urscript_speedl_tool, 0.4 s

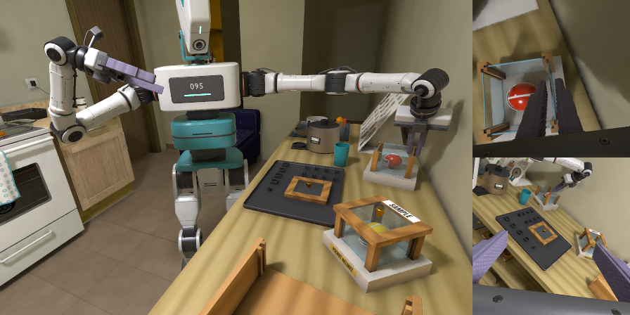R -238 74 742, 92 39 2, 16 -32 -93, 128. L 573 333 769, 28 88 38, 80 0 -60, 13. Base. Camera 446, -2 39 92, 100 6 0

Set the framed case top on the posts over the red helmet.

speedl(in_tool([0.000, 0.000, 0.000, 0.00, 0.00, 0.00]), a=5) # right
rq_move(0) # right
speedl(in_tool([-0.014, -0.043, -0.067, -0.16, -0.01, 0.29]), a=5) # left
rq_move(183) # left
set_base([0.000, 0.000, 0.000])
